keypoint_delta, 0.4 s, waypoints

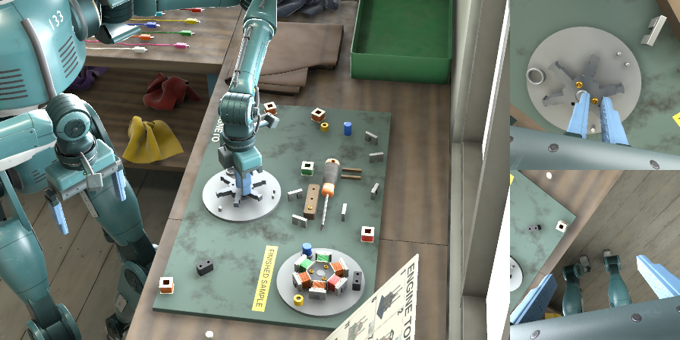R -342 1044 1070, 0 100 0, -76 0 -65, 110. L -87 1244 1330, 0 100 0, 43 0 -90, 16. Base. Camera 1301, -3 67 74, 100 5 0

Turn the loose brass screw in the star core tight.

R500500500 L500500500500500519501500480 B500500500
